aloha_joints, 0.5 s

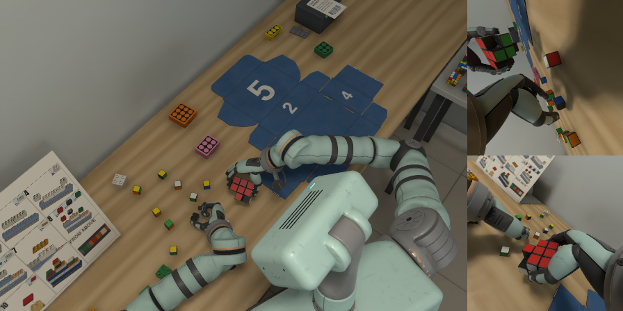R joints 55 51 -44 119 80 -74 59, 468 -60 82, -15 24 -96, 80 60 3, 50, tips 13 7 104, 20 70 105, 5 70 105. L joints 47 32 -64 122 19 -106 42, 482 68 31, 65 49 -58, -60 80 0, 20, tips 13 -16 104, 13 -60 105, 6 -38 56. Torso joints 184. Base. Camera -49 246 1185, 47 -26 -84, -49 -87 -1
[0.826, 0.561, -1.114, 2.137, 0.326, -1.853, 0.733, 0.25, 0.013, -0.016, 0.104, 0.013, -0.060, 0.105, 0.006, -0.038, 0.056, 0.951, 0.883, -0.762, 2.082, 1.400, -1.295, 1.025, 0.62, 0.013, 0.007, 0.104, 0.020, 0.070, 0.105, 0.005, 0.070, 0.105, 0.184, 0.000, 0.000, 0.000]

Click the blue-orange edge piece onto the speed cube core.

[0.916, 0.979, -0.792, 2.251, 1.071, -1.476, 0.443, 0.23, 0.013, -0.018, 0.105, 0.013, -0.060, 0.106, 0.006, -0.037, 0.062, 0.498, 0.940, -0.616, 2.232, 1.299, -0.914, 1.082, 0.44, 0.014, 0.007, 0.104, 0.019, 0.070, 0.105, 0.004, 0.070, 0.105, 0.184, 0.000, 0.000, 0.000]
